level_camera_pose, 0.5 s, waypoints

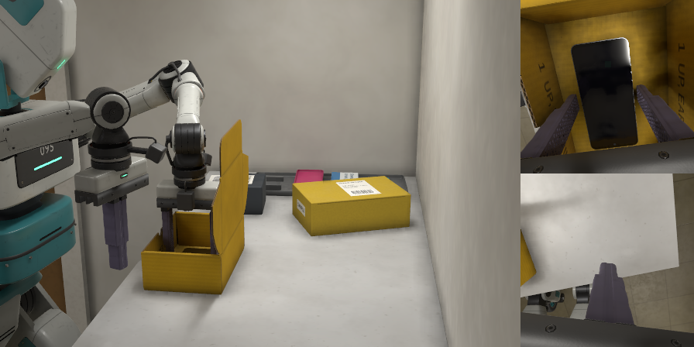R -243 476 1125, 0 100 0, -49 0 -87, 0. L -149 593 1407, -1 100 1, 99 1 -16, 83. Base. Camera 1411, 0 28 96, 100 1 0
R439619531500600500451500413000 L463648602499600501599501484083 B500500500

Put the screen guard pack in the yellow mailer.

R439619531500600500452500413000 L465624616500600500599500484085
